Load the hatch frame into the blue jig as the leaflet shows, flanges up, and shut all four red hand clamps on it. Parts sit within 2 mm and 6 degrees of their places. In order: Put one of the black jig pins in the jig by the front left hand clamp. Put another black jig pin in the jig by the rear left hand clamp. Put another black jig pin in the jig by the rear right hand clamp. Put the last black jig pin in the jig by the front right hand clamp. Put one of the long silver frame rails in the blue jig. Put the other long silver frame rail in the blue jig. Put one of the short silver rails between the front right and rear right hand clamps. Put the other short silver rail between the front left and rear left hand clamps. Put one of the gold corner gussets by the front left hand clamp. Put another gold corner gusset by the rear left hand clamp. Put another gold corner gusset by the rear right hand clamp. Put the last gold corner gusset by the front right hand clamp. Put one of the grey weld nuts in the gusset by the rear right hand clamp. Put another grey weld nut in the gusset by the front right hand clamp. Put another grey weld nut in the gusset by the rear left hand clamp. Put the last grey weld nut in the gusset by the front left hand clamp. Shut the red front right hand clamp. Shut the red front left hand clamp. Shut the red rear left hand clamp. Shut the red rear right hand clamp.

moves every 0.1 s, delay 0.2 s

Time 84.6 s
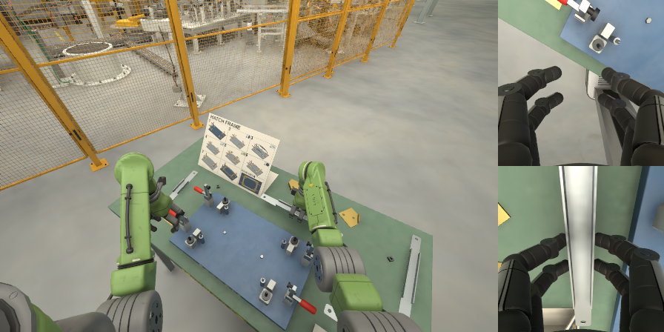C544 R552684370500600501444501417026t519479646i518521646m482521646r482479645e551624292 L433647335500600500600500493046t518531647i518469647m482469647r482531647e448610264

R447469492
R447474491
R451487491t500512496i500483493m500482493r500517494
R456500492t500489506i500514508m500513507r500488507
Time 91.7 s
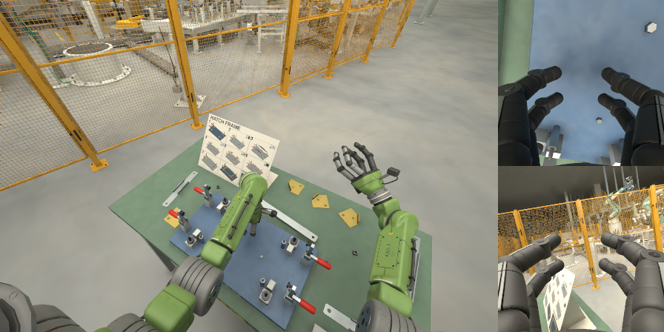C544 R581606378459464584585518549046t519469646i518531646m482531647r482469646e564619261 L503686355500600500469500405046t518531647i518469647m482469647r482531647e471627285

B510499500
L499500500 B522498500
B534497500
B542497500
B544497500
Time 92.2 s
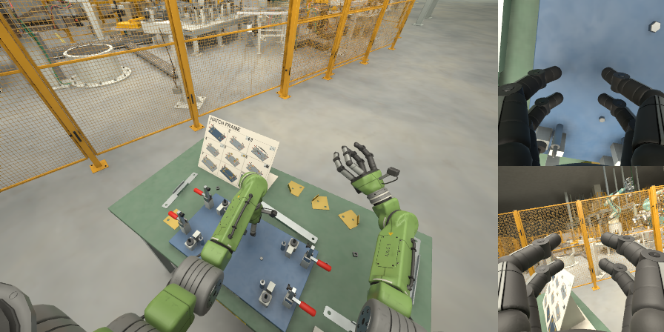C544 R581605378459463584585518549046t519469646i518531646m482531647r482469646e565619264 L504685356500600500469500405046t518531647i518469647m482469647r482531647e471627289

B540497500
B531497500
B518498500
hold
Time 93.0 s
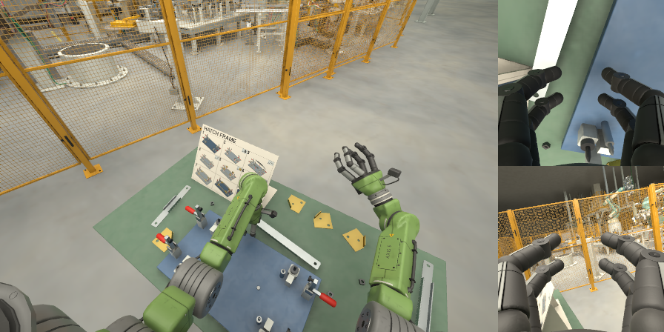C544 R581606376459464584585518549046t519469646i518531646m482531647r482469646e564619259 L503685354500600500469500405046t518531647i518469647m482469647r482531647e470627284

hold
hold
hold
hold
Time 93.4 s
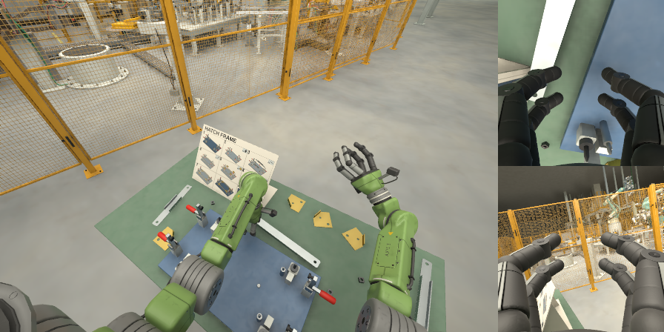C544 R581606378459464584585518549046t519469646i518531646m482531647r482469646e565619261 L503686355499600499469499405046t518531647i518469647m482469647r482531647e471626286

hold
L507497501500502500500
L517497505500506500500
L528498507500515499500
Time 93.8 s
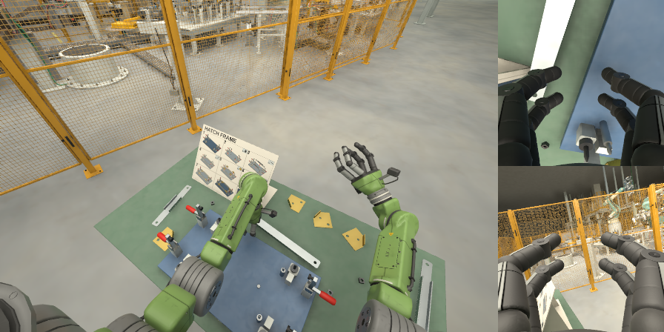C544 R581606377459464584585518549046t519469646i518531646m482531647r482469646e564619260 L503686355499600500469500405046t518531647i518469647m482469647r482531647e470627285

L533500507501523499500
L531505507501524500500
L525511504501520500500
L514514502500513499500
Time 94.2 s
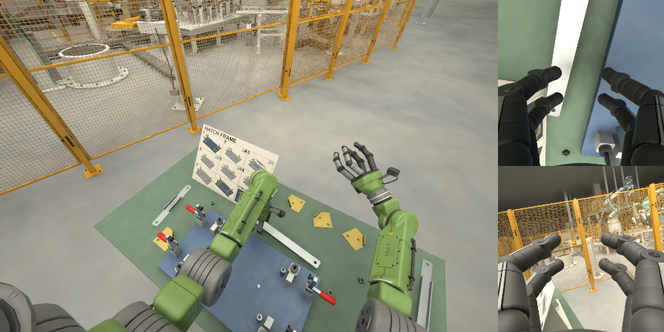C544 R581606378459464584585518549046t519469646i518531646m482531647r482469646e565619261 L512685357500600499456500410046t518531647i518469647m482469647r482531647e476623290

L506512500500506499500
L500507500
hold
hold
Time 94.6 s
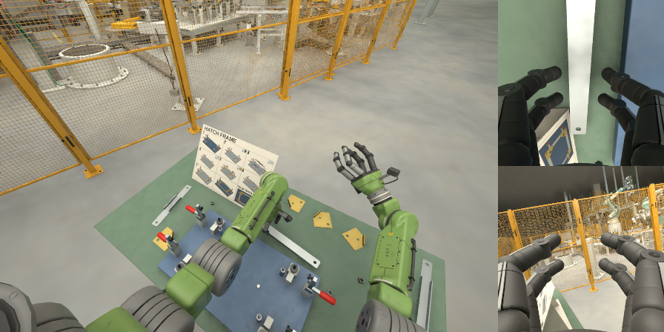C544 R581606378459464584585518549046t519469646i518531646m482531647r482469646e564619260 L520690359500600500435499424046t518531647i518469647m482469647r482531647e480621293

hold
Re500504501 L499505500e501505501
L499512501
L499516500
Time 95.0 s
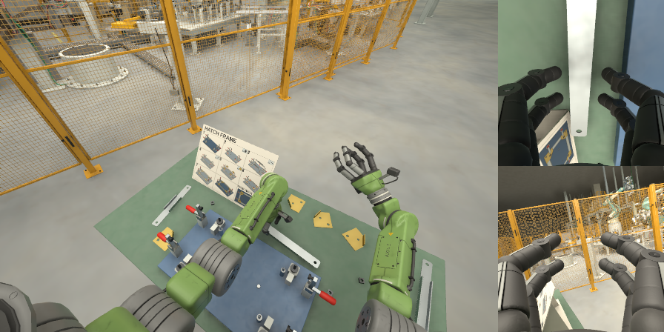C544 R581606378459464584585518549046t519469646i518531646m482531647r482469646e564619260 L521691359500600500435500424046t518531647i518469647m482469647r482531647e481621293

L499513500
L499511499
L499507499
hold
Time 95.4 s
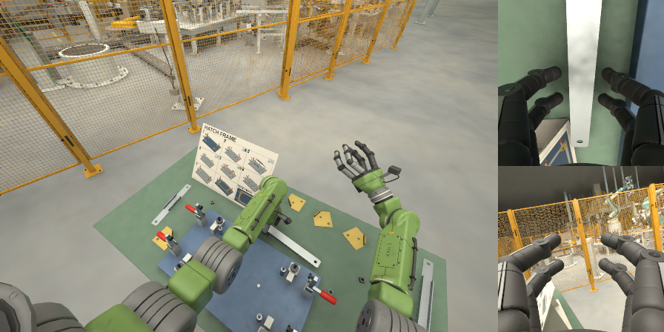C544 R581604378459464584585518549046t519469646i518531646m482531647r482469646e564619260 L521696360500600500435500424046t518531647i518469647m482469647r482531647e481621294

hold
hold
Lt500494500i500506500m500506500r500494500
Lt500488500i500511500m500511500r500489500
Lt500488500i500512500m500512500r500488500
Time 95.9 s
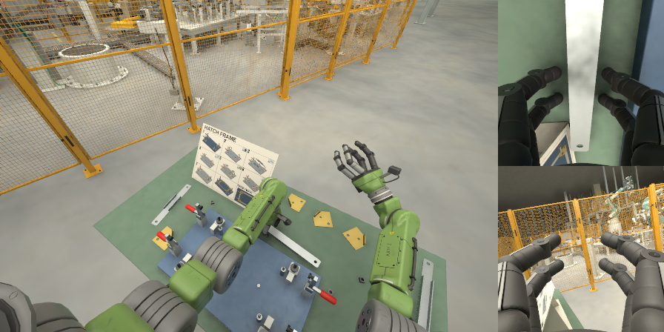C544 R581604378459464584585518549046t519469646i518531646m482531647r482469646e564619260 L521697360500600500435500424046t518531647i518469647m482469647r482531647e481622295

Lt500493498i500510498m500510498r500490498
Lt500486494i500520492m500521492r500480492
Lt500477489i500532484m500532484r500468484
Lt500476489i500533483m500533483r500467483
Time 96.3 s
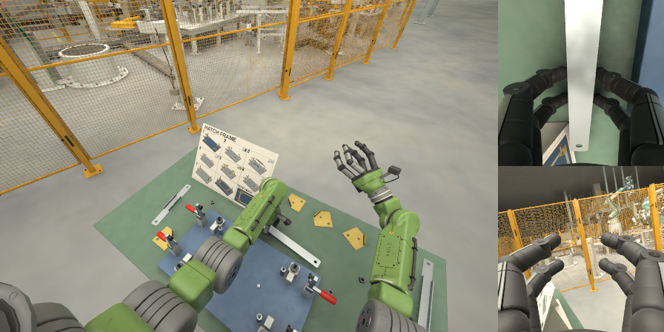C544 R581604378459464584585518549046t519469646i518531646m482531647r482469646e564619260 L521697360500600500435500424028t518522647i518478647m482478647r482522647e481622294

L499496499i500533483m500533483r500467483
L499494499
L499491499m500533483
L499489499
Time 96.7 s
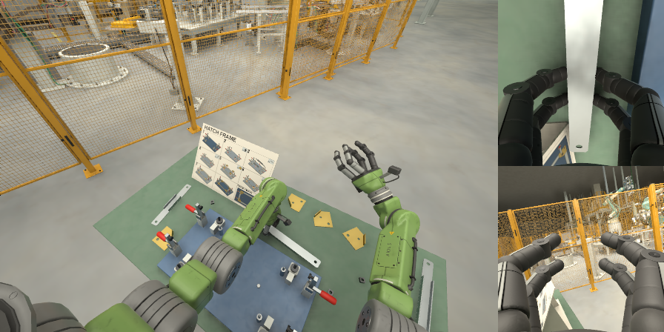C544 R581604378459464584585518549046t519469646i518531646m482531647r482469646e564619260 L521697360500600500435500424025t518521646i518479646m482479646r482521646e481622294

L499486499
L499486498
L499484499
L499488499
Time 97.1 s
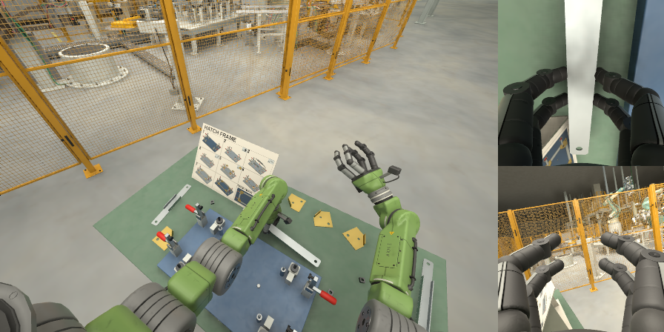C544 R581604378459464584585518549046t519469646i518531646m482531647r482469646e564619260 L521694360500600500435500424025t518521646i518479646m482479646r482521646e481622293

hold
hold
L499497499
hold
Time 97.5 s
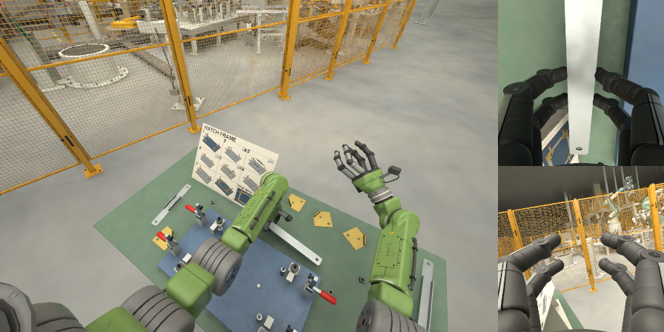C544 R581604378459464584585518549046t519469646i518531646m482531647r482469646e564619260 L521690360500600500435500424025t518521646i518479646m482479646r482521646e481621293

hold
L499495499499500498500
L498491498499500497500
L497487498498499495500
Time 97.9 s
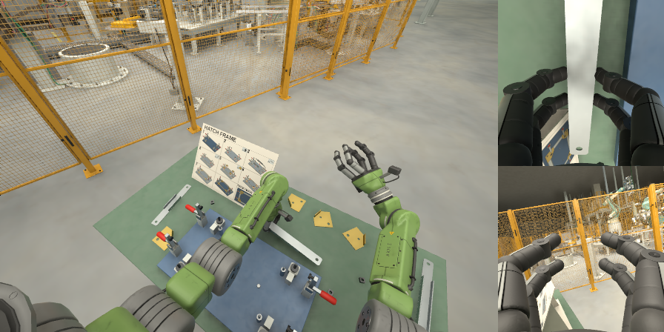C544 R581604378459464584585518549046t519469646i518531646m482531647r482469646e564619260 L521690360500600500435500424025t518521646i518479646m482479646r482521646e481621293

L497484497497498493500
L496481497496498490500
L496478497496498488500
L495476497495498487500
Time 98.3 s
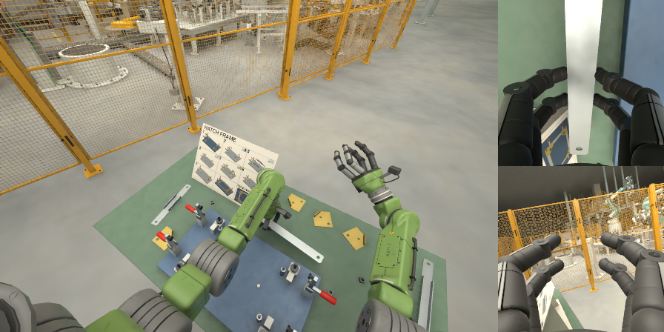C544 R581604378459464584585518549046t519469646i518531646m482531647r482469646e564619260 L520686359505600498436502423025t518521646i518479646m482479646r482521646e479621293

L494474496494497486500
R497500497500499499500 L494474496493497485500
R495501496500498499500 L494473496493497483500
R491503493501496498500 L494472496492497482500
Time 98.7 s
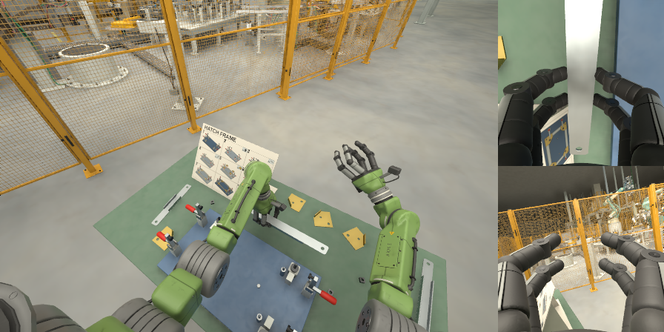C544 R581604378459464584585518549046t519469646i518531646m482531647r482469646e564619260 L520678358520598494439508421025t518521646i518479646m482479646r482521646e473621292

R487505489502493496500 L493471495492497482500
R482507485502491495500 L493471495492497482500
R479509483502488494500 L494472495492496481500
R475512481503486493500 L494474495492496480500
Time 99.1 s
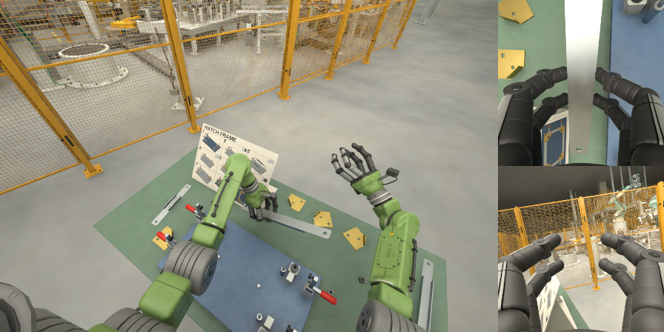C544 R578606376455464582583516553046t519469646i518531646m482531647r482469646e564619260 L518667357542590486445513418025t518521646i518479646m482479646r482521646e467619292

R473513479503485492500 L494474495492496480500
R471514477503484492500e501501502 L494476496492497480500e487503501
R470514476503483491500 L494478496492497481500
R469515476504482491500 L495482496492497481500
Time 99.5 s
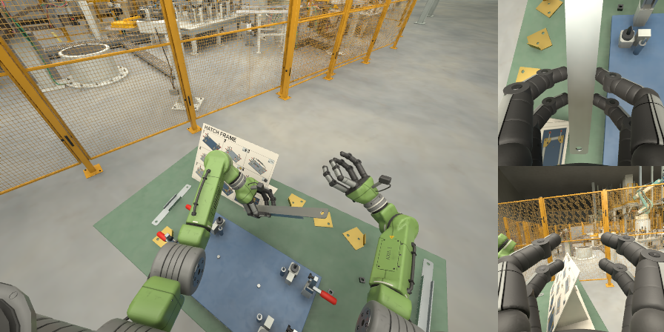C544 R569610369439466572574507567046t519469646i518531646m482531647r482469646e565621260 L517656355564574481454518413025t518521646i518479646m482479646r482521646e460619291

R468515476504481491500 L496483496492497482500
R469515476503482491500 L496487496493497483500
R470513478503483491500 L497489497494497483500
R472513479503484492500 L497493497494497484500
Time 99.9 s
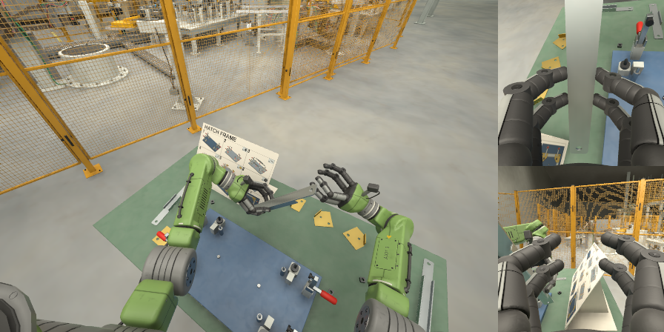C544 R555617358419473551555495584046t519469646i518531646m482531647r482469646e565621261 L516646353584550478464520409025t518521646i518479646m482479646r482521646e456620290

R475512481503485493500 L498495498494497486500
R478510483502488494500 L499496498495497488500
R482507486502490495500 L499496498496498489500
R487505489501492496500 L499495498497498490500
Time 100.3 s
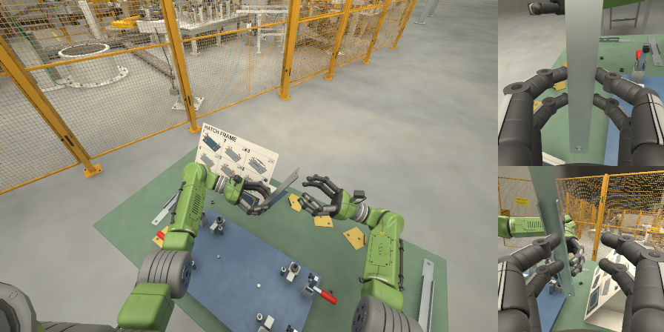C544 R545623350408480534537487592046t519469646i518531646m482531647r482469646e564622263 L515642353592531478471519406025t518521646i518479646m482479646r482521646e453622289

R491503493501495497500 L499495499497499492500
hold
hold
hold
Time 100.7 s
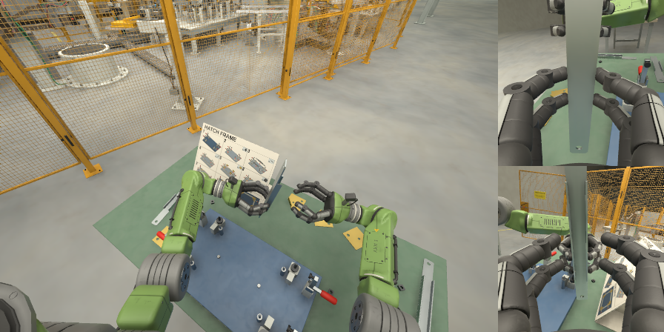C544 R539626345403485522524483596046t519469646i518531646m482531647r482469646e564621264 L515641353597516480477518404025t518521646i518479646m482479646r482521646e453624288

L500498498
hold
R496499499500499500500
R491499501500499501500
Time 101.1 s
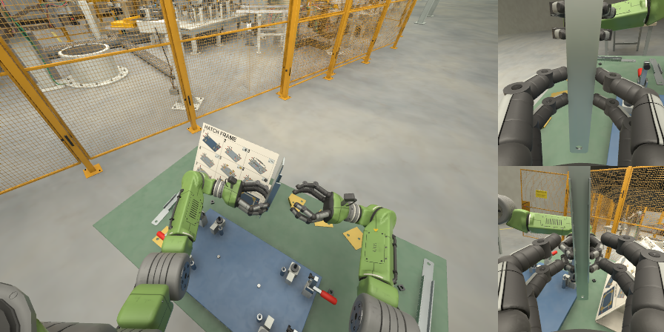C544 R538626345403486521523483596046t519469646i518531646m482531647r482469646e564621264 L515640353597514479477517404025t518521646i518479646m482479646r482521646e452624289

R486499502
R483498503
R481497502
R481496502
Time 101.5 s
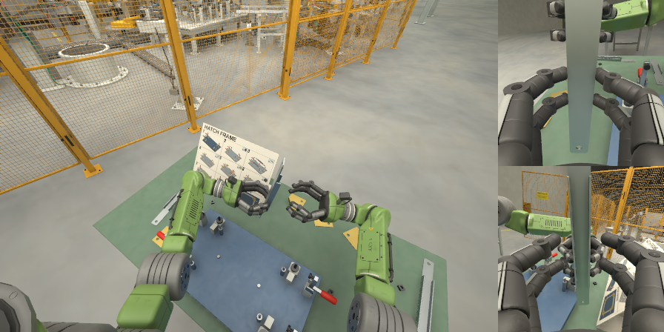C544 R534626346403485520522483596046t519469646i518531646m482531647r482469646e563622264 L515640353597514479477517404025t518521646i518479646m482479646r482521646e452624289

R482496502
R483496502
R485497501
R487498501
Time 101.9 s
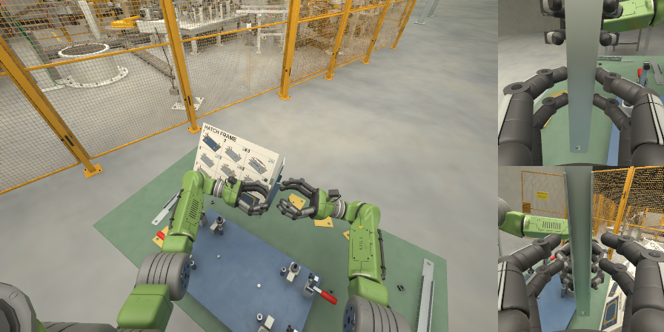C544 R527625347403485520522483596046t519469646i518531646m482531647r482469646e560622263 L515640353597514479477517404025t518521646i518479646m482479646r482521646e453624289

R489498501
R492498500
R495498499
hold
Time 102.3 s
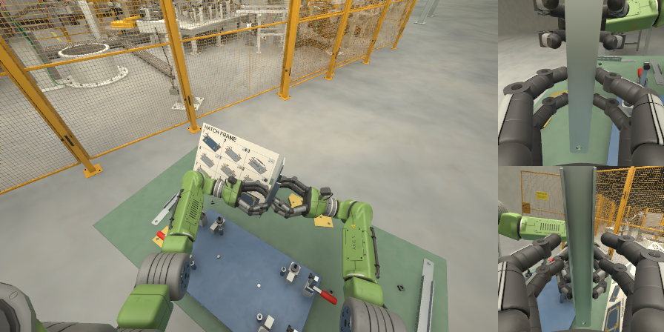C544 R522624348403485520522483596046t519469646i518531646m482531647r482469646e559622263 L515640353597514479477517404025t518521646i518479646m482479646r482521646e453624289

R499499499
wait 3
Li500534482
hold
R501500498
hold
R500499499
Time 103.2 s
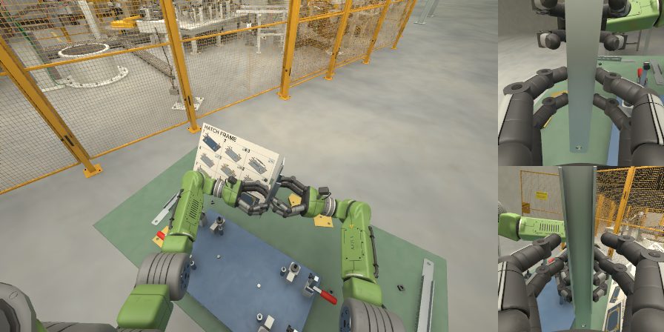C544 R521624349403485520522483596046t519469646i518531646m482531647r482469646e558622263 L515640353597514479477517404025t518521646i518479646m482479646r482521646e453624289

hold
Rt500502500i500498500m500497500r500502500
Rt500508500i500492500m500491500r500508500
R499499498t500512500i500489500m500488500r500512500
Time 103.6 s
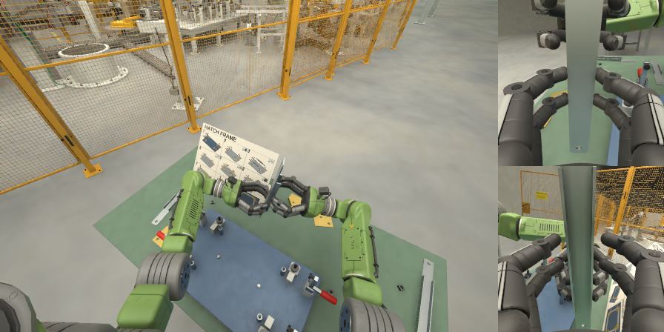C544 R521624349403485520522483596046t519469646i518531646m482531647r482469646e558622263 L515640353597514479477517404025t518521646i518479646m482479646r482521646e453624289

Rt500502500i500499500m500498499r500501500
Rt500505498i500492498m500491497r500508498
R499499499t500512495i500482493m500480492r500518493
Rt500519492i500472488m500471487r500528488
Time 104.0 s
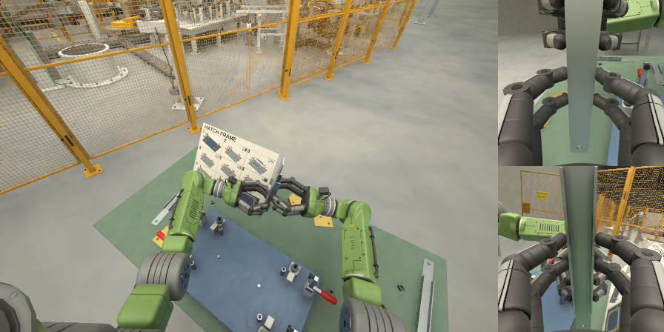C544 R521624348403485520522483596032t519477647i518524646m482524647r482476647e558622263 L515640353597514479477517404025t518521646i518479646m482479646r482521646e453624289

Ri500475490m500472488
Rt500518493m500473489
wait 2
L500499498t500488496i500518493m500518494r500482494
Lt500500499i500501500m500501500r500499500
Lt500501500i500499500m500499500r500501500
L499499499t500501500i500499500m500499500r500501500
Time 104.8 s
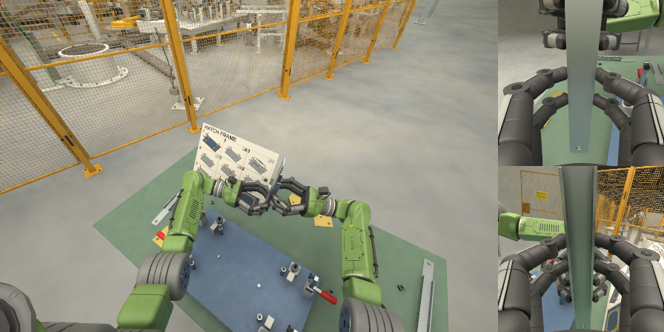C544 R520624349403485520522483596026t519479645i518521645m482521645r482479645e558622263 L515640353597514479477517404026t518521646i518479646m482479646r482521646e453624288

Lt500501500i500499500m500499500r500501500
Lt500502500i500498500m500498500r500501500
Lt500507500i500493500m500493500r500507500
Lt500507500i500493500m500493500r500508500
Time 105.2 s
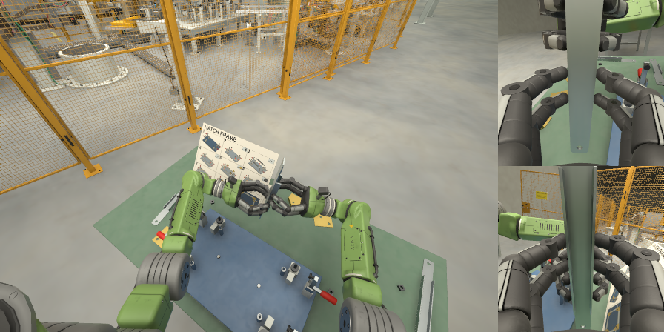C544 R521624349403485520522483596026t519479645i518521645m482521645r482479645e558622263 L515640353597514479477517404031t518524646i518477646m482477646r482524646e453624289

Lr500506500
Lt500501500r500502500
hold
Lm500499500
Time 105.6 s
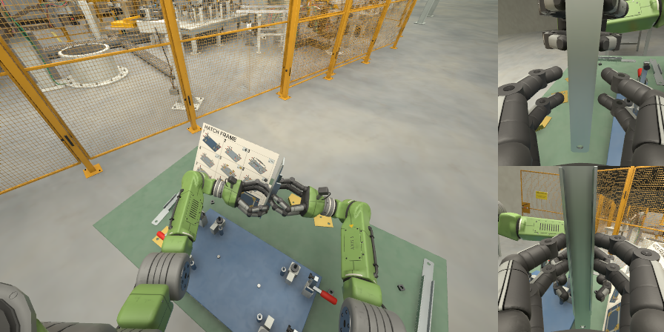C544 R521624349403485520522483596026t519479645i518521645m482521645r482479645e558622263 L515640353597514479477517404045t518531646i518470646m482469646r482531646e453624289

hold
L498499499
L495498499
L492498500
L490498500
L488498501
L483499502501499502500
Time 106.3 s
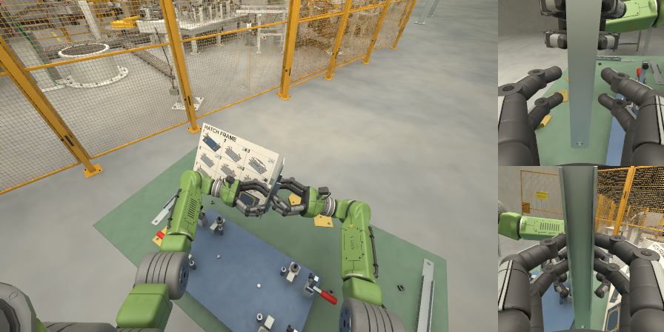C544 R521624349403485520522483596026t519479645i518521645m482521645r482479645e558622263 L513640353597514480477517404045t518531646i518470646m482469646r482531646e452623289

L475501504502498504500
R500499498500500499500 L468502505503497507500
R499498498499501496500 L464502506504496509500
R498497498497502494500 L461503506504496511500
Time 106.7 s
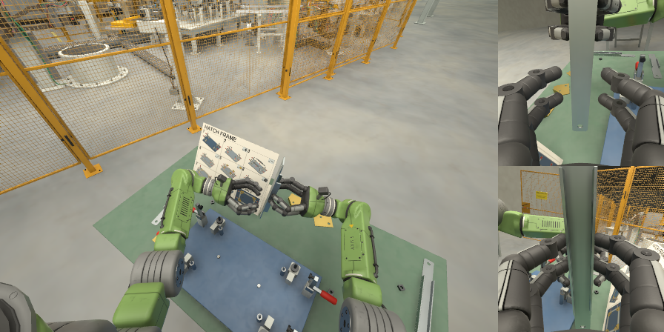C544 R521624349403485520522483596026t519479645i518521645m482521645r482479645e558622263 L505640355597518482479518404045t518531646i518470646m482469646r482531646e449623289

R497497497496502492500e498492493 L459503505504495512500e492497502
R496497496495503490500e499494497 L457502504503494514500e487495498
R495497496494503489500e496492491 L454503503503494515500e493497499
R494497496494503488500 L451503502503493516500
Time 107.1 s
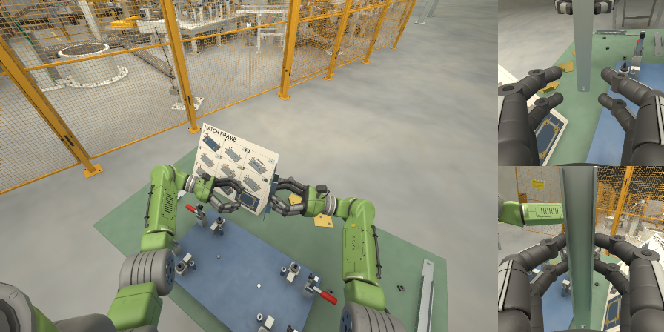C544 R520625348403496523523485596026t519479645i518521645m482521645r482479645e558621261 L488643358594533490482520404045t518531646i518470646m482469646r482531646e444622289

R493497495493503487500 L447503501503493517500
R492497495493504485500 L444503499502492518500
R492498495492504484500e495497492 L440503496501492518500
R492498495492504484500e495502495 L437504492500491519500
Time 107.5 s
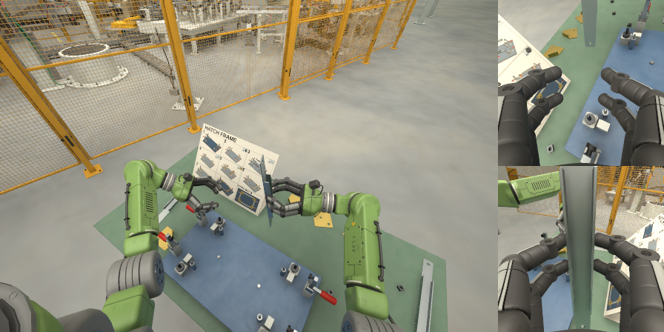C544 R518625348404513526525490596026t519479645i518521645m482521645r482479645e556619257 L470645360586551499487520403045t518531646i518470646m482469646r482531646e439621286

R491501495492505484500e496504497 L435504489499491520500
R491504495491505483500e495500498 L434505486498490520500
R491507494491505483500e495499501 L433505482497490519500
R490509494491504482500e495499503 L433506477496490519500
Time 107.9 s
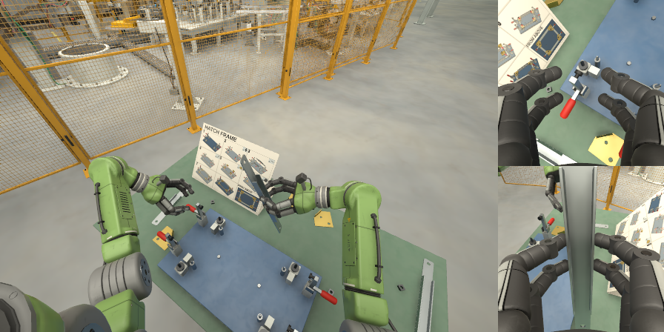C544 R514626346413540530530495595026t519479645i518521645m482521645r482479645e554618254 L441647357567574510495518402045t518531646i518470646m482469646r482531646e433618284

R490513494491504482500e494498505 L434506473495490519500
R490515495491505482500e494498507 L436506471495490518500
R491517495490505482500e493500509 L439506468494490517500
R490518495490505481500e492499511 L443505465493489516500
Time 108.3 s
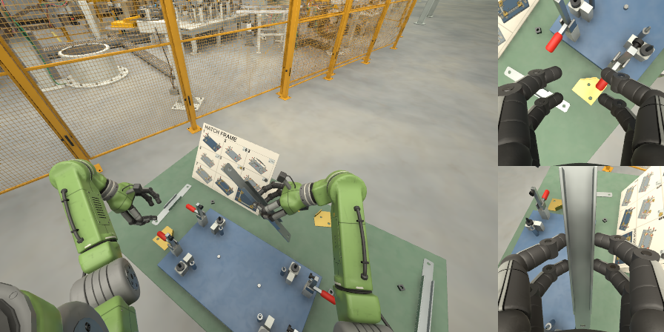C544 R510632344429565528536499593026t519479645i518521645m482521646r482479645e552618254 L412650349544589514506513401045t518531646i518470646m482469646r482531646e428616279

R491520496491505482500 L448503463493490516500
R491522496491504482500 L453501463493490514500
R492523495491504483500 L458500463493491513500
R492522496492504484500 L463499464493491512500
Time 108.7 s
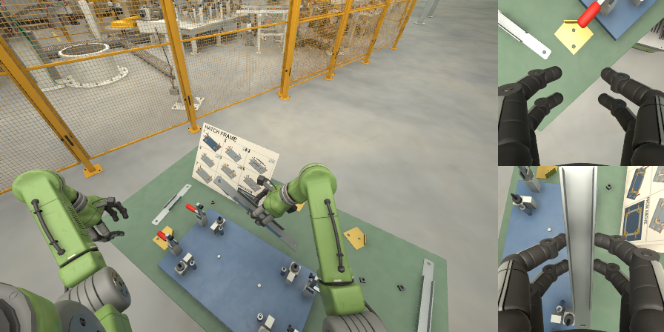C544 R507639343447582523542502591026t519479645i518521645m482521646r482479645e549617258 L391652337524596512517508402045t518531646i518470646m482469646r482531646e425616274

R493524496492504484500 L468498467494492510500
R495523497493504485500 L474496470494493508500
R495523497493504486500 L479495474495494507500
R496522497494504487500 L487496481496496505500
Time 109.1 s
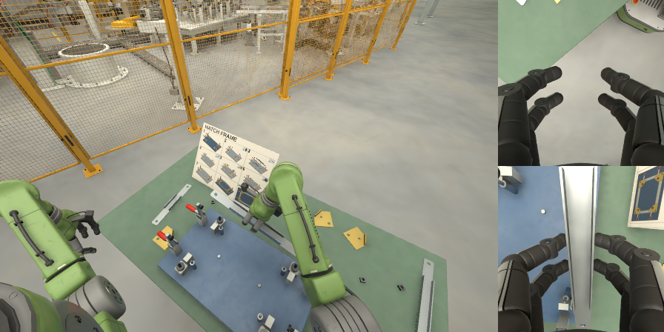C544 R504651342473595513548502588026t519479645i518521645m482521646r482479645e544615263 L373652321506600505530502405045t518531646i518470646m482469646r482531646e424617270

R497521497494503488500
R498520498495503490500 L500499497
R499519499496502491500
R500518499497502493500
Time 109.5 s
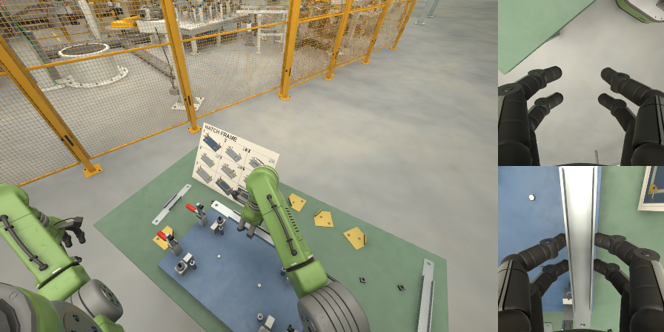C544 R503661341491599505553501585026t519479645i518521645m482521646r482479645e539614268 L368651315501600500535500406045t518531646i518470646m482469646r482531646e423616269

R501515499498501495500
R501512499499501498500
R501510498 Le506480495
R501507498500500500500 Le506480495
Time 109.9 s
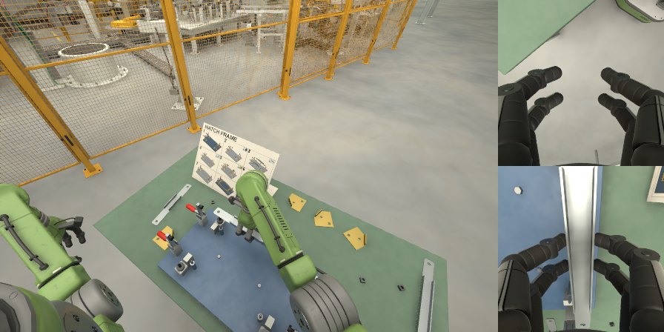C544 R502668341500600501555500584026t519479645i518521645m482521646r482479645e536614271 L368651315501600500535500406045t518531646i518470646m482469646r482531646e423616269

R501504498 Le506480495
R500501499 Le506480495
R501500499 Le506480495
hold
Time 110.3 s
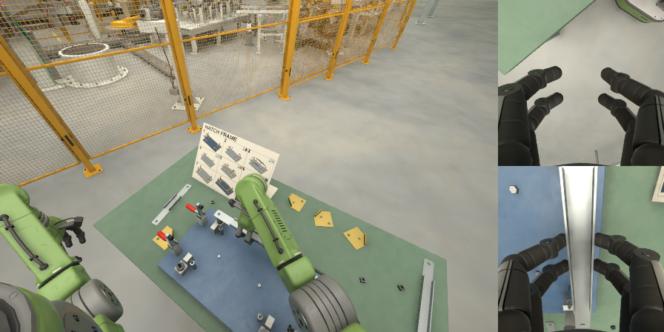C544 R502673341500600500555500583026t519479645i518521645m482521646r482479645e536616271 L368651315501600500535500406045t518531646i518470646m482469646r482531646e423616269

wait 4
R502497499 L502498498
hold
L502499499
Le506480495
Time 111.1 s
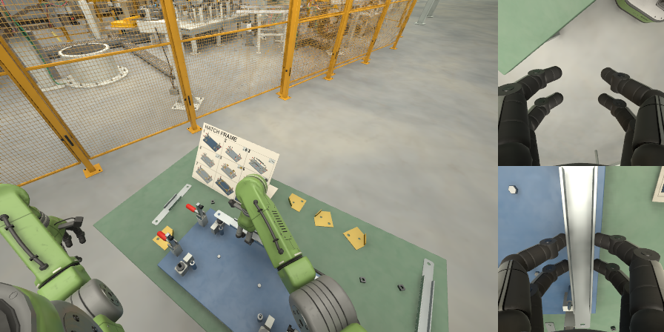C544 R503673341500600500555500583026t519479645i518521645m482521646r482479645e536616271 L368651315501600500535500406045t518531646i518470646m482469646r482531646e423616269

Le506480495
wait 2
R500501499499500500500
R500505500498500499500
R500507500
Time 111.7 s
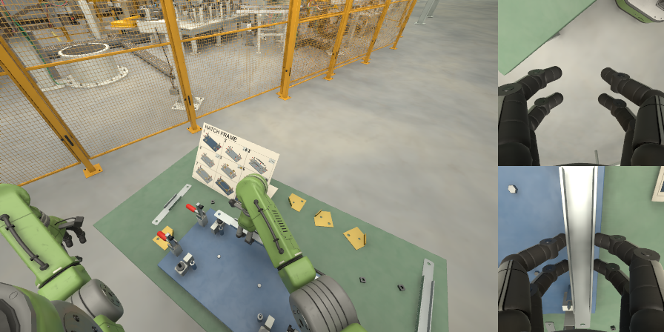C544 R503673341500600500555500583026t519479645i518521645m482521646r482479645e536616271 L368651315501600500535500406045t518531646i518470646m482469646r482531646e423616269

R500507499
R501506498
R502506498
R501507499t500517494m500473487
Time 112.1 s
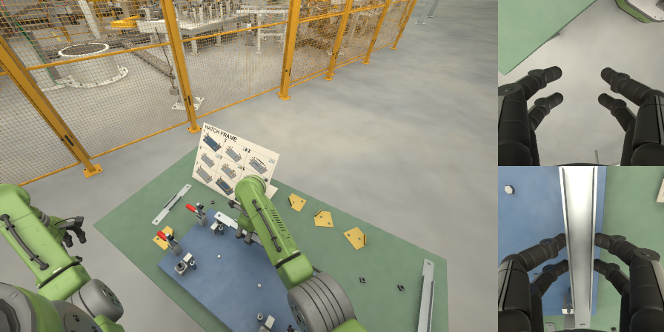C544 R502676341501600498555501583026t519479645i518521645m482521646r482479645e535616272 L368651315501600500535500406045t518531646i518470646m482469646r482531646e423616268

R501508499
R501507499
R501506499
R501504499
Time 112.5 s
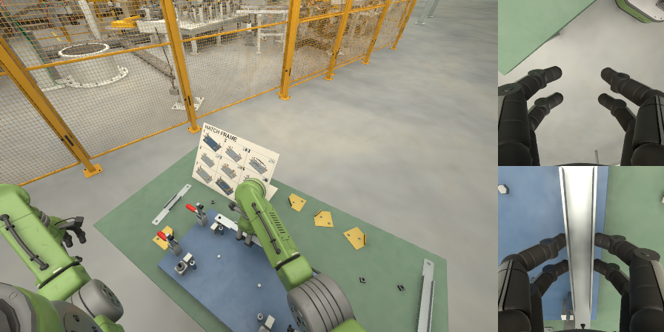C544 R502679341501600498555501583026t519479645i518521645m482521646r482479645e535618272 L368651315501600500535500406045t518531646i518470646m482469646r482531646e423616269

R501502499
hold
hold
R501498498
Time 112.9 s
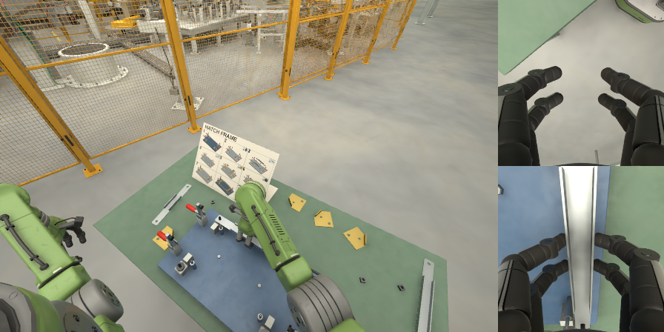C544 R502682341501600498555501583026t519479646i518521645m482520645r482479645e535619272 L368651315501600500535500406045t518531646i518470646m482469646r482531646e423616268

hold
Rt500513496i500482494m500479492r500520493
Rt500505499i500494498m500493498r500507498
R501499499t500499500i500501500m500501500r500499500
Ri500501500m500501500
